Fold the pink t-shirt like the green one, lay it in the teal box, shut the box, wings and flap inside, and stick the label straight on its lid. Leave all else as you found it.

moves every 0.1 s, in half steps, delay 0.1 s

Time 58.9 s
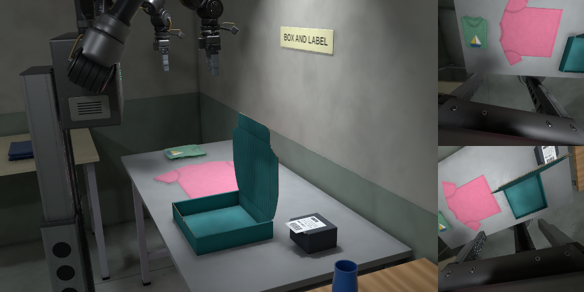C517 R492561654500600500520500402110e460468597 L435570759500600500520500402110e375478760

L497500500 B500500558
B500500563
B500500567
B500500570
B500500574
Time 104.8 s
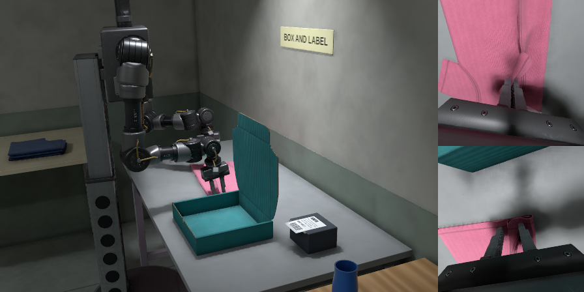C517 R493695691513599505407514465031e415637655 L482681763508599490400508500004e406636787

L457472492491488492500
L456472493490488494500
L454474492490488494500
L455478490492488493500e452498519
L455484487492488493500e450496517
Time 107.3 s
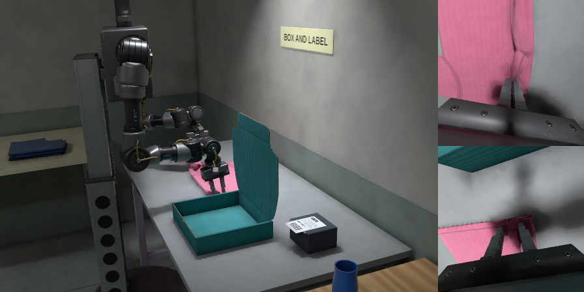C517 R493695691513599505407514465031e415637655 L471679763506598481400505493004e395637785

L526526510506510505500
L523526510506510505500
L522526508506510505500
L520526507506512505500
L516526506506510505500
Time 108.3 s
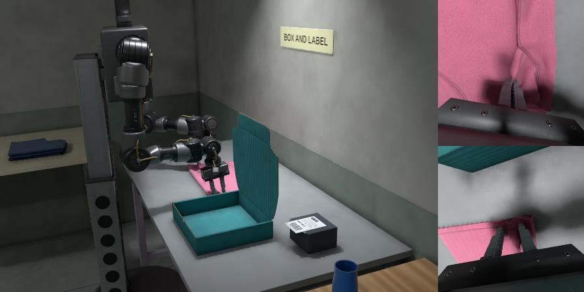C517 R493695691513599505407514465031e415637655 L481692767495599491401496511004e409636781

hold
L500500500
hold
L500500500500502500500
L497492500501500498500
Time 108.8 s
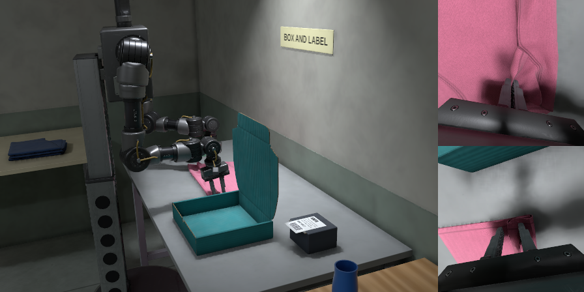C517 R493695691513599505407514465031e415637655 L481693767494599491401495512004e410636781

L491482498498496496500
L487472494497492495500
L484466494495492493500
L483464493495492493500e479504524
L478466492495490493500
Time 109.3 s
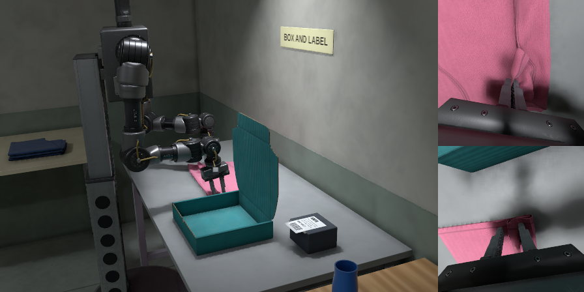C517 R493695691513599505407514465031e415637655 L479688766499599490400500508004e406636783

L477466490495490493500
L474468490495490493500
L471470488494488492500
L467470487492484491500
L463470484491482489500
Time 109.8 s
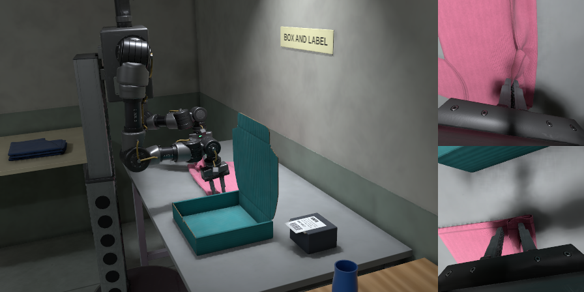C517 R493695691513599505407514465031e415637655 L472679764506599485400506499004e398637789

L458472484491482489500
L455476482489480491500
L453478480489480491500
L453484480489480491500
L452490482492480491500
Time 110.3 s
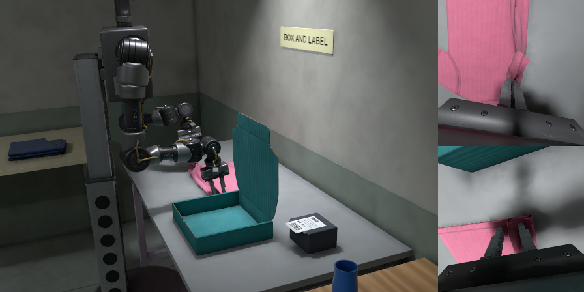C517 R493695691513599505407514465031e415637655 L462673760518596479403514482004e384637792

L455496482494478495500
L456502483497476497500
L458508482499474502500
L458512482497474503500
L460512481497474503500
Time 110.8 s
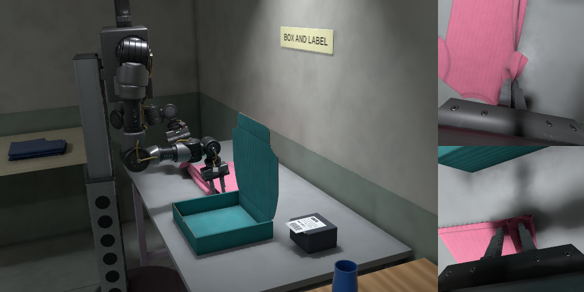C517 R493695691513599505407514465031e415637655 L450672755526595480409517462004e374634803

L462512477496474502500
L462516486500476506500
L462516483498478511500
L465518485501480514500
L463522484502482513500
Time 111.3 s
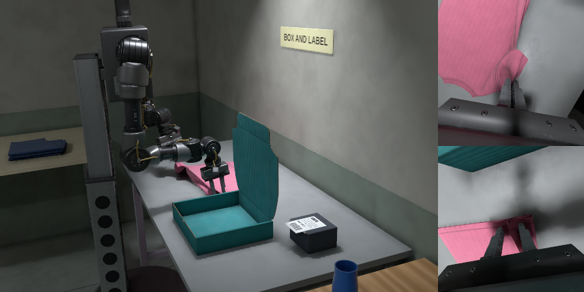C517 R493695691513599505407514465031e415637655 L441677752526595485419513443004e396628828

L471526491505482512500
L477526493504484511500
L477526493504484511500
L481526497503484508500
L486520495502488507500
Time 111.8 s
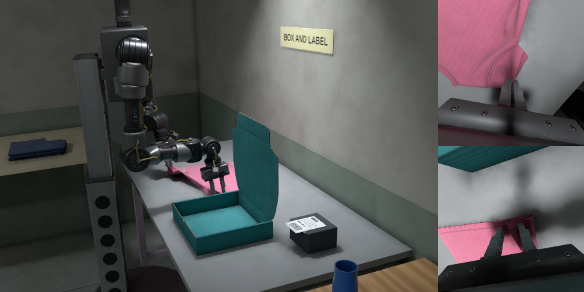C517 R493695691513599505407514465031e415637655 L434683749518598491427507432004e398629825

hold
hold
L502500501
hold
hold
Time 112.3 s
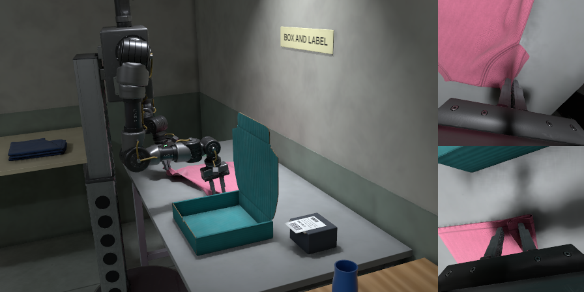C517 R493695691513599505407514465031e415637655 L432686749516599493431506428004e397630823

hold
L504494501498502499500
L509488502498506496500
L510484504498510493500
L511484502497512492500
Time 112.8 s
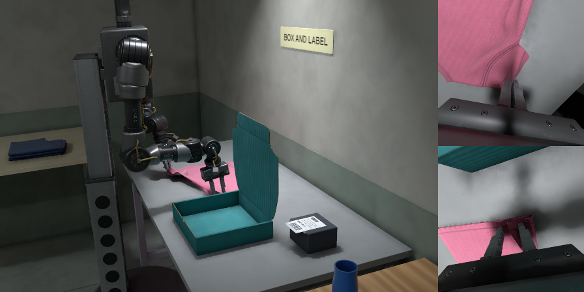C517 R493695691513599505407514465031e415637655 L433685749516598492429506430004e397630824

L513482501497512492500
L514482502497512492500
L519482506498514490500
L517484505497514492500
L522484506498514490500
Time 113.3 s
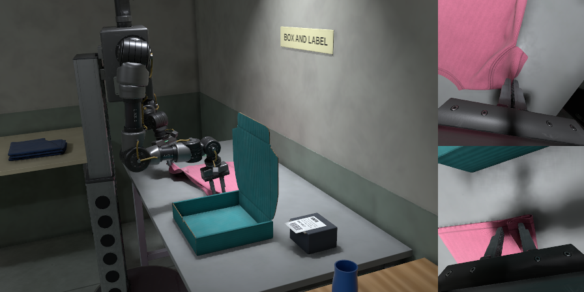C517 R493695691513599505407514465031e415637655 L436680750522597487423510438004e400628828

L524484505498514490500
L530486508498518490500e404516458
L530486508500518494500e349528405
L531490514501518496500e349524365
L538490520504518495500e395514355
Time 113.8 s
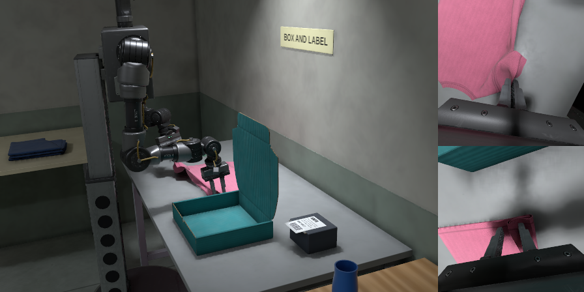C517 R493695691513599505407514465031e415637655 L442676751526595482416513448004e380630819

L541494523503518497500e434508354
L543496524503518497500e475504374
L541500520503520500500e505506400
L540500519503520500500e525506429
L539502516503520503500e544510459
